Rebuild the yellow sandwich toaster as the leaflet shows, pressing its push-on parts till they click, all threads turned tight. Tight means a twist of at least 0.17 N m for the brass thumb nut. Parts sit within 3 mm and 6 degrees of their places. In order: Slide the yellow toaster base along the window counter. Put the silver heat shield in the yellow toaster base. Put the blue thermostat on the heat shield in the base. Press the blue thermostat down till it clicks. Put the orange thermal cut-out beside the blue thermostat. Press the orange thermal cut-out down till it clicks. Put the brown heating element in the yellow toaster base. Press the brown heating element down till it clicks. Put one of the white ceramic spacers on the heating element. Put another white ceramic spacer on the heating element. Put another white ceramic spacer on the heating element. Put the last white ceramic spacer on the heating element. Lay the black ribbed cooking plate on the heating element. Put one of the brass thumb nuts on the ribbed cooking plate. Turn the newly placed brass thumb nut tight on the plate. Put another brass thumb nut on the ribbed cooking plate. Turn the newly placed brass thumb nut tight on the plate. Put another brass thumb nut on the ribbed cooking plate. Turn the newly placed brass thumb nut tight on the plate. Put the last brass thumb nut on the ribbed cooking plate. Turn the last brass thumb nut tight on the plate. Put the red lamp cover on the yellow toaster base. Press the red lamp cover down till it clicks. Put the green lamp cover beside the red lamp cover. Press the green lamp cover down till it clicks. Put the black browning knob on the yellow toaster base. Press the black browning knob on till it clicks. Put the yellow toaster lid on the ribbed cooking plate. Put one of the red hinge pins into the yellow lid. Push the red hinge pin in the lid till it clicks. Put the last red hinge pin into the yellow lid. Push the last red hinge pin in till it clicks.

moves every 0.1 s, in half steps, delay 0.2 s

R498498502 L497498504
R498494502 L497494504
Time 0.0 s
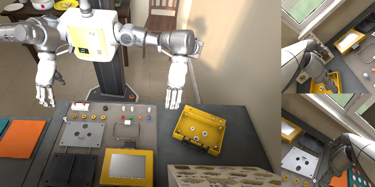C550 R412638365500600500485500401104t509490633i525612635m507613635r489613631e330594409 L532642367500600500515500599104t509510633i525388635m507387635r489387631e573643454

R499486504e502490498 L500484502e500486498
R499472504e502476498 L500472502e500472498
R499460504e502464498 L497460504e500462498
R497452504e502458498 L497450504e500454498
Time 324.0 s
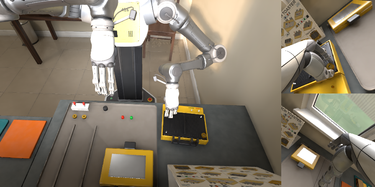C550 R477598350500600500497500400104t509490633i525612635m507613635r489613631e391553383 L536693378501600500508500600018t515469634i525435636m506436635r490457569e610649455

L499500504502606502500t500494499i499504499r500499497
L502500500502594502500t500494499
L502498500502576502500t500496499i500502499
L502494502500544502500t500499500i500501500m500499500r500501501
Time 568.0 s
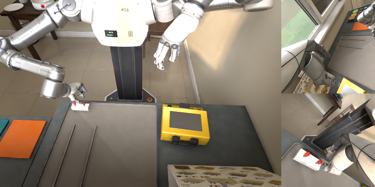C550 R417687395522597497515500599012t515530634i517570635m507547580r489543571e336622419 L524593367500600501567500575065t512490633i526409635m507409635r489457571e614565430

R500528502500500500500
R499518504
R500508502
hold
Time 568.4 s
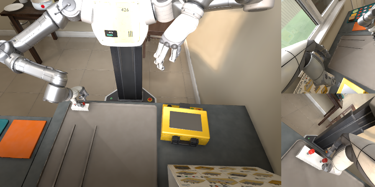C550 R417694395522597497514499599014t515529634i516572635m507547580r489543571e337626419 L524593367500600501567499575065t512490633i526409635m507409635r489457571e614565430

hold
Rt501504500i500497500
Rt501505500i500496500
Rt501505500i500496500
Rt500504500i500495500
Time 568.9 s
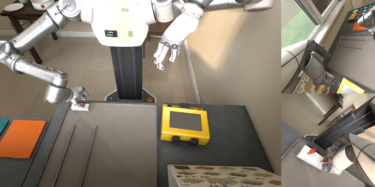C550 R417694395522597497514500599010t516532634i517569635m507547580r489543571e337627419 L524593367500600501567499575065t512490633i526409635m507409635r489457571e614565430

Rt500504500i500495500
Rt501504500i501495500
Rt501504500i501495500
Rt500503499i500497499
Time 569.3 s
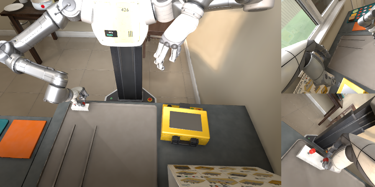C550 R417694395522597497514500599003t516537634i517564636m507547580r489543571e337627419 L524593367500600501567499575065t512490633i526409635m507409635r489457571e614565430

Rt500509497i501491497m500500497r500500498
Rt501515494i502485494r500500497
R500490502t502516494i503484494m500500496r500500497
R500476502t501517495i503483494m500500497r500500497
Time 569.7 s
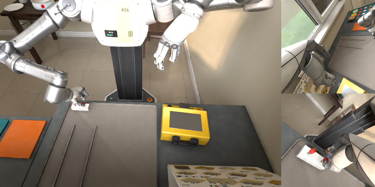C550 R417694395522597497514500599001t517538634i517563635m507547578r489543570e337627419 L524593367500600501567499575065t512490633i526409635m507409635r489457571e614565430

R500462502t501516495m500500497r500500497
R500454502t501516495m500500497r500500497
R500450502t502516494m500500497r500500497
R500448502t502516494m500500497r500501497
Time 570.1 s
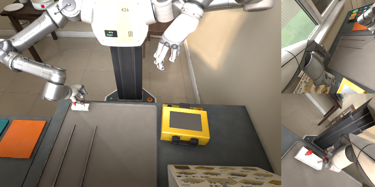C550 R417688395522597497514500599000t517538634i517562635m507547575r489543566e337625419 L524593367500600501567499575065t512490633i526409635m507409635r489457571e614565430

R500460502t502516494m500500497r500501497
R500480502t502516495m500500497
R500494502t502516495m500500497r500501498
Rt502516495m500501497
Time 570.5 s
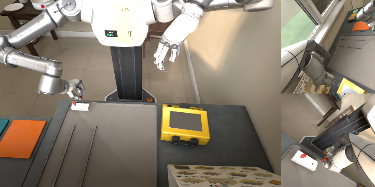C550 R417679395522597497514500599000t517538634i517562635m507548571r489544562e335619418 L524593367500600501567499575065t512490633i526409635m507409635r489457571e614565430

Rt502517494r500501499
R502492500500504502500t502517494r500502499
R507478497499512504500t502517494
R515472492499520508500t502516494
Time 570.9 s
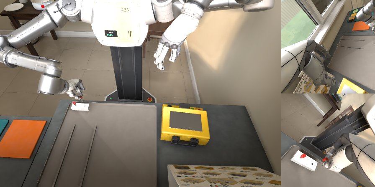C550 R417679395522597497515500599001t517538634i517562635m507549568r489546561e335619418 L524593367500600501567499575065t512490633i526409635m507409635r489457571e614565430

R528476486498528512500t502516494
R538484479498534514500t502516494
R542492476500536514500t502516495
R542496474500534514500t502516495
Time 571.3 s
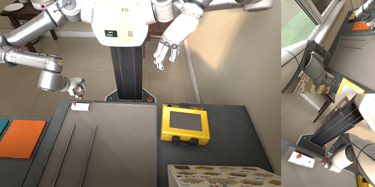C550 R421674392514599493531502595001t517538634i517562635m507549568r489547560e336617415 L524593367500600501567499575065t512490633i526409635m507409635r489457571e614565430

R544498474500534514500t502516495
R543498472500536514500t502517494
R543500472500536516500t502517494
R544498474500536516500t502517494
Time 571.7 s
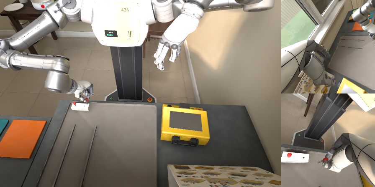C550 R430674386500600492554507584001t517538634i517562635m507549568r489547560e342618408 L524593367500600501567499575065t512490633i526409635m507409635r489457571e614565430

R544498474500536514500t502516494e538498465
R542498474498534514500t502516494
R543498472498534514500t502516495
R543500472500536514500t502516495
